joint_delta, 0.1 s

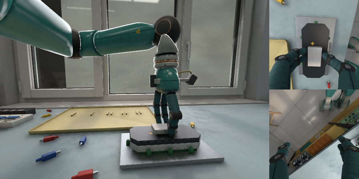R joints 137 102 -73 134 122 -99 -25, 347 -270 237, 0 0 -100, 0 100 0, 126, tips 0 -75 146, 12 74 147, -12 74 147. L joints 105 67 -67 123 -91 88 -61, 441 138 63, 2 -3 -100, -78 -63 0, 40, tips 0 30 145, 12 -28 146, -12 -27 146. Torso joints 319. Base. Head 34 6. Camera 163 52 184, 82 56 -10, 56 -83 0

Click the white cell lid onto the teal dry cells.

L500500500500501500500505t500502500i500498500m500498500 B500500500
